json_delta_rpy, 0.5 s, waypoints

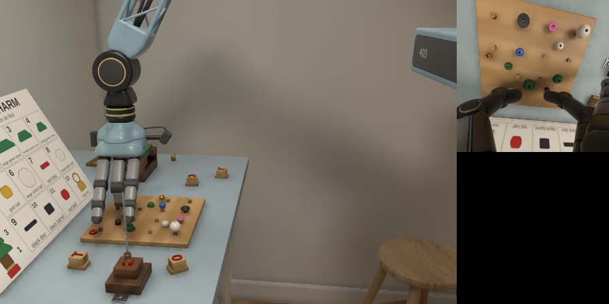R 740 -125 853, -1 5 -100, -5 100 5, 38, tips 0 -31 158, 30 125 157, 0 29 160, -30 124 157. Base. Camera 482 778 1261, 4 -95 -31, -100 -4 0

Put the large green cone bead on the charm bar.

{"arm": {"position": {"x": 3.5, "y": -4.4, "z": -39.4}, "rotation": {"roll": 0.1, "pitch": -0.2, "yaw": 4.5}, "thumb": {"thumb_x": 0.0, "thumb_y": 0.2, "thumb_z": 0.0}, "index": {"index_x": 0.0, "index_y": 0.2, "index_z": 0.2}, "middle": {"middle_x": 0.0, "middle_y": -0.1, "middle_z": -0.1}, "ring": {"ring_x": 0.0, "ring_y": 0.2, "ring_z": 0.3}}}
